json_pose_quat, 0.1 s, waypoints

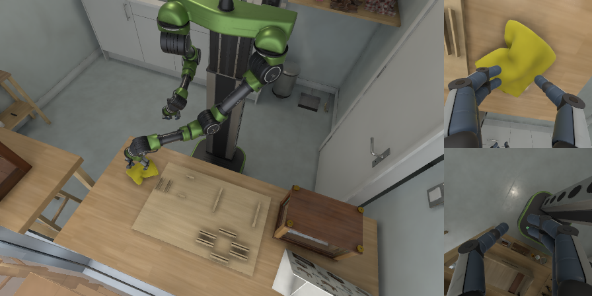R 112 -297 835, -33 -13 -93, -56 83 9, 31, tips 0 -25 145, 12 24 146, -12 24 147. L 530 -278 890, 0 0 -100, 14 -99 0, 55, tips 0 37 146, 12 -35 146, -12 -35 147. Base. Camera 979 303 2038, -53 -14 -83, -35 94 6
{"right": {"position": [0.112, -0.297, 0.835], "rotation": [0.181, 0.295, -0.938, 0.010], "gripper": 0.031, "thumb": [0.000, -0.025, 0.145], "index": [0.012, 0.024, 0.146], "middle": [-0.012, 0.024, 0.147]}, "left": {"position": [0.530, -0.278, 0.890], "rotation": [0.001, -0.997, -0.073, 0.001], "gripper": 0.055, "thumb": [0.000, 0.037, 0.146], "index": [0.012, -0.035, 0.146], "middle": [-0.012, -0.035, 0.147]}, "base": [0.000, 0.000, 0.000]}

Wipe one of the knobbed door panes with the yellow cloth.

{"right": {"position": [0.111, -0.296, 0.836], "rotation": [0.178, 0.294, -0.939, 0.005], "index": [0.012, 0.023, 0.146], "middle": [-0.012, 0.022, 0.146]}, "left": {"position": [0.530, -0.279, 0.890], "rotation": [0.000, -0.997, -0.072, 0.001], "gripper": 0.054, "index": [0.012, -0.036, 0.146], "middle": [-0.012, -0.036, 0.147]}}
